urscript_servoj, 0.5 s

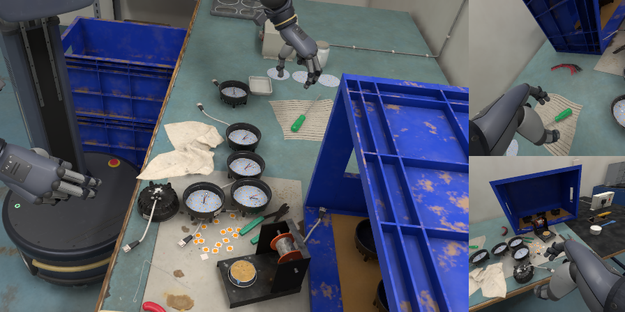R joints 110 47 -146 94 34 17 117, 574 -173 175, -13 69 -71, 98 19 0, 62, tips 15 8 125, 24 86 125, 6 85 125, -10 40 66, -21 39 60. L joints 97 76 -115 104 52 -51 65, 543 442 155, 0 0 -100, -94 -34 0, 62, tips 14 -8 124, 24 -85 125, 6 -85 125, -10 -40 66, -22 -39 59. Torso joints 701. Camera 1139 -360 743, -52 53 -67, 65 75 9
servoj([1.9137, 0.8162, -2.5564, 1.6424, 0.5919, 0.2910, 2.0448]) # right
rq_move(90) # right
set_thumb([0.015, 0.008, 0.125]) # right
set_index([0.024, 0.086, 0.125]) # right
set_middle([0.006, 0.085, 0.125]) # right
set_ring([-0.010, 0.040, 0.066]) # right
set_little([-0.021, 0.039, 0.060]) # right
servoj([1.7000, 1.3208, -2.0099, 1.8068, 0.9150, -0.8870, 1.1358]) # left
rq_move(89) # left
set_thumb([0.014, -0.008, 0.124]) # left
set_index([0.024, -0.085, 0.125]) # left
set_middle([0.006, -0.085, 0.125]) # left
set_ring([-0.010, -0.040, 0.066]) # left
set_little([-0.022, -0.039, 0.059]) # left
set_torso([0.701])

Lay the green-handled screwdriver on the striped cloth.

halt
